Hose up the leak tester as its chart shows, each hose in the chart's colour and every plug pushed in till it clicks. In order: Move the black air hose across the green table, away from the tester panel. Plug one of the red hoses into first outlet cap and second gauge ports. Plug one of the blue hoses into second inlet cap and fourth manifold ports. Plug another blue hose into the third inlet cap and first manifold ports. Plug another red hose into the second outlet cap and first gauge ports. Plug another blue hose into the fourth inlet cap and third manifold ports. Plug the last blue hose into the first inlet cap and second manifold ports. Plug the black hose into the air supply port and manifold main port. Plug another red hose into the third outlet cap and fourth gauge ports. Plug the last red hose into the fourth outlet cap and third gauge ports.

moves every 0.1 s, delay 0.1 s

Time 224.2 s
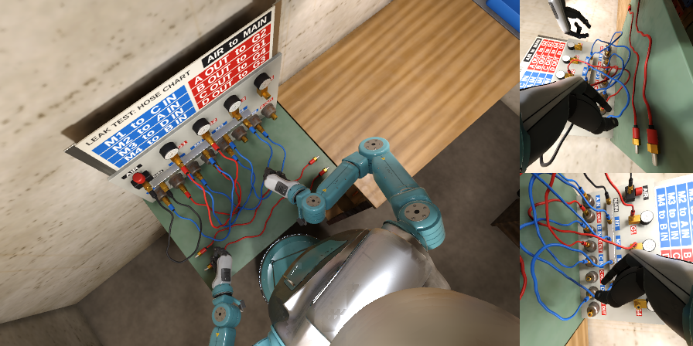C575 R514764325501576565405480524007t515531624i516562626m507543574e589743334 L460790255445574540475531408007t515469624i515438625m506456574e472739145

R536529521501513496500e528500499 L495518496494481501500
R532529520500515495500 L494510501494481501500
R528529519500516495500 L494504506494482501500
R527529517500517494500 L493500508494482501500
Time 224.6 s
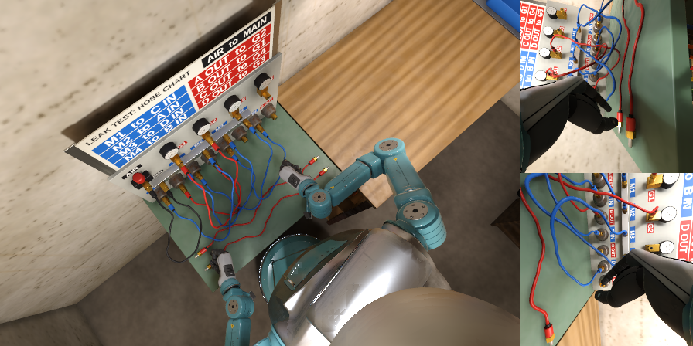C575 R529776334519575564410486542007t515531624i516562626m507543574e602744334 L458797252436575516502523403007t515469624i515438625m506456574e485750148

R525528516500518494500 L492498509494481501500
R523528515500517495500 L492498509494481501500e519526535
R520530514500514496500 L492499509494481502500
R517530511500511496500 L492500510495482502500
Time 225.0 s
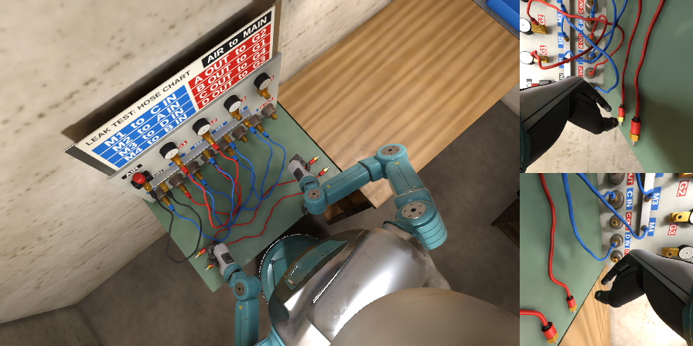C575 R540789341539572557423492563007t515531624i516562626m507543574e605747330 L454797255434574492528514405007t515469624i515438625m506456574e494762161

R514526508500508497500 L493503511495482501500
R509521505500504499500e502502497 L494507512495483501500e512514542
R505515502 L495510513495486501500e501509537
R503509501 L496510513497489501500e494505530
